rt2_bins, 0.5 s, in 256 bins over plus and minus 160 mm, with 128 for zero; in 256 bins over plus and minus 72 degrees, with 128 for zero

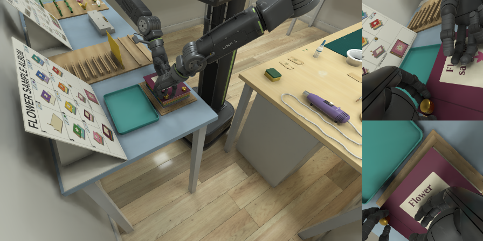R 448 166 885, 22 95 -22, -5 -21 -98, 18, tips 13 24 105, 20 55 105, 5 54 105, -8 34 56, -18 33 50. L 501 231 859, 0 1 -100, -64 77 1, 25, tips 13 -20 104, 21 -57 105, 6 -58 105, -8 -34 55, -18 -33 50. Base. Camera 836 664 1368, -44 -46 -77, -73 68 1

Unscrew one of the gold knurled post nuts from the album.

0 128 128 128 128 128 128 184 128 128 128 128 128 128 128 128 128 128 128 128 128 128 128 129 129 129 128 127 26 195 128 125 129 128 133 128 128 131 129 128 128 128 128 128 128 128 128 128
